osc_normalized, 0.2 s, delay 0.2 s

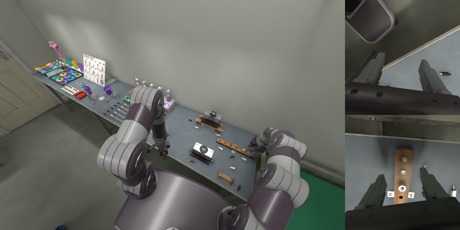R 559 -359 66, -2 1 -100, -99 -13 1, 68. L 272 208 129, 0 0 -100, 76 65 0, 70. Base. Camera 15 29 867, 60 26 -76, 39 -92 0

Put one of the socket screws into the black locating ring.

[-0.001, 0.001, -0.012, 0.000, 0.000, 0.000, -0.45, 0.000, 0.000, 0.000, 0.000, 0.000, 0.000, -0.49, 0.000, 0.000, 0.000]
